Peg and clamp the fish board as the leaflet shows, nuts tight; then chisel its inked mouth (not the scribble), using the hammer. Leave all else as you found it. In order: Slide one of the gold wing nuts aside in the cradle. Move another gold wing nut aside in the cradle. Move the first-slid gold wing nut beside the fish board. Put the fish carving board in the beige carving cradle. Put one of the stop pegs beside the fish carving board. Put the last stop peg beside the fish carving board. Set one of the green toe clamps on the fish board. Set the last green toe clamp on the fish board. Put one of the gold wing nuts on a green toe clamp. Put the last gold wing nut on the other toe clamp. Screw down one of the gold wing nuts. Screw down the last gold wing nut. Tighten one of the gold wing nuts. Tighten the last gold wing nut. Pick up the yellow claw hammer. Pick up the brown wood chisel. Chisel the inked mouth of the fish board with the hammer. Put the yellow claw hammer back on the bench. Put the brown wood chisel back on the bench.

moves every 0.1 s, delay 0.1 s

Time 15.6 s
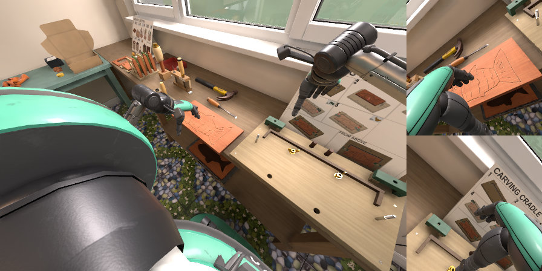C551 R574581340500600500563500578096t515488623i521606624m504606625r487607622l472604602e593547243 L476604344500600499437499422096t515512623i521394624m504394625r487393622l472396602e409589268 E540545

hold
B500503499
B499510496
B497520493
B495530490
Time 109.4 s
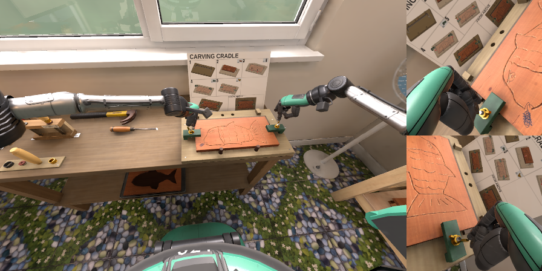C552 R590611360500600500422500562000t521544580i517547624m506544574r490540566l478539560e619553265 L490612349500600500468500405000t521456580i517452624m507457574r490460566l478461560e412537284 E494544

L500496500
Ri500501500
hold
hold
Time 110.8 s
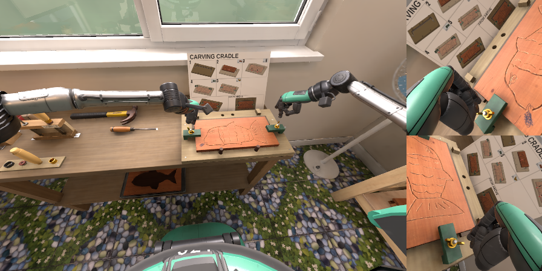C552 R589608360500600500422500562000t521544580i518546624m506544574r490540566l478539560e618552265 L490610349500600500468500405000t521456580i517452624m507457574r490460566l478461560e412537284 E494544

L500518500
L502511496
L504503493
L503500487
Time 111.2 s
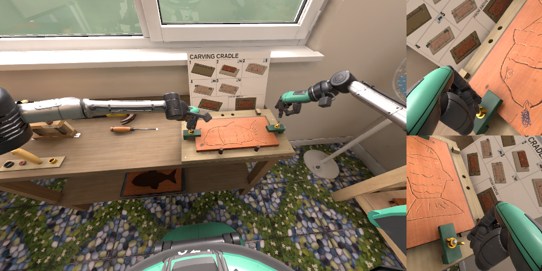C552 R589608360500600500422500562000t521544580i518546624m506544574r490540566l478539560e619552265 L490617349500600500468499405000t521456580i517452624m507457574r490460566l478461560e413541284 E494544

L499500483e492498496
L492500483e488497494
L486500488e485497492
L481501494500500500500i500503499e485498491
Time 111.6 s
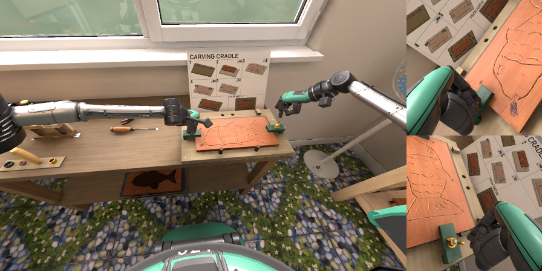C552 R589608360500600500422500562000t521544580i518546624m506544574r490540566l478539560e618552265 L490617343500600500468500405000t521456580i517449625m507457574r490460566l478461560e410540282 E494544

L479500502
L481500511i500503499
L486500517
L495500520
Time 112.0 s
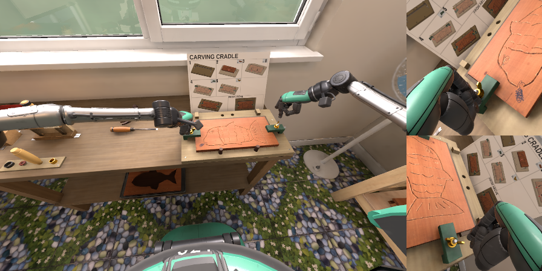C552 R589608361500600500422500562000t521544580i518546624m506544574r490540566l478539560e618552265 L484618343500600500468500405000t521456580i518454624m507457574r490460566l478461560e405540280 E494544

L504500520
L512500515i499496502
L517500509i499495502
L516500502i499495502
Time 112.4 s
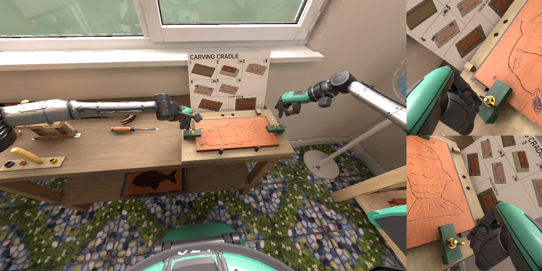C552 R589608360500600500422500562000t521544580i518546624m506544574r490540566l478539560e619552265 L484618350500600500468500405000t521456580i518456623m507457574r490460566l478461560e409540282 E494544

L512499498e508498505
L507499497i499497501
hold
hold
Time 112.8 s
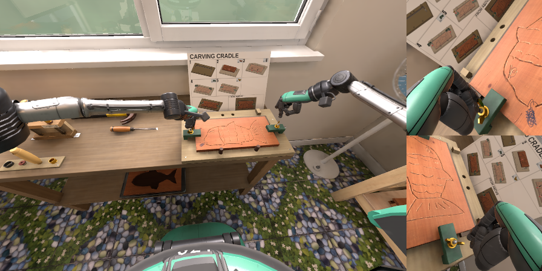C552 R589607360500600500422500562000t521544580i518546624m506544574r490540566l478539560e619552265 L489617350500600500468500405000t521456580i517451625m507457574r490460566l478461560e413540284 E494544

hold
L500490500i500501500
L500481499
L500477499i500503499
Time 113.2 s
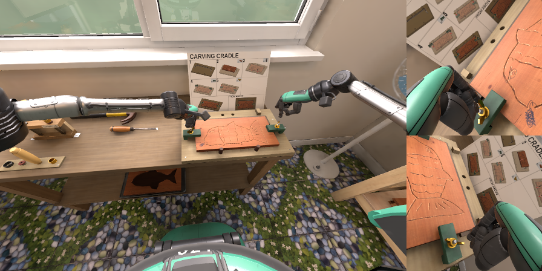C552 R589607360500600500422500562000t521544580i518546624m506544574r490540566l478539560e619552265 L489616350500600500468500405000t521456580i517448626m507457574r490460566l478461560e413539283 E494544

L500481499
L500488500i500502499
hold
hold
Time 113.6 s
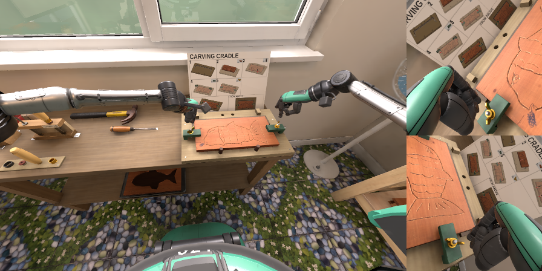C552 R589607360500600500422500562000t521544580i518546624m506544574r490540566l478539560e619552265 L489608350500600500468500405000t521456580i517452625m507457574r490460566l478461560e411536283 E494544

Li500502500
hold
Li500501500
Lt500499502i500497501m500500501
Lt499500515i499482504m499499512r500501505l500501501
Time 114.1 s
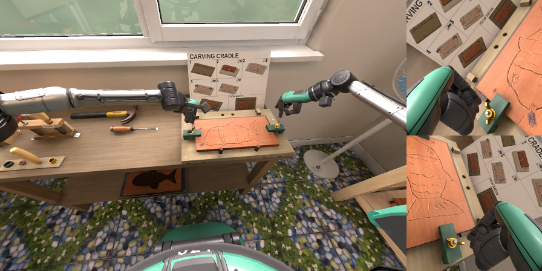C552 R589607360500600500422500562000t521544580i518546624m506544574r490540566l478539560e619552265 L489608350500600500468500405000t521456580i517454624m507457574r490460566l478461560e411536283 E494544

Lt497517537i500468505m498487534r500499524l500503514
L500499500t495545541i501451501m497456547r498473550l498490538
Lt495551526i504461498m498443536r498446549l495457546
Lt497538506i504477497m500451515r498437527l494435526
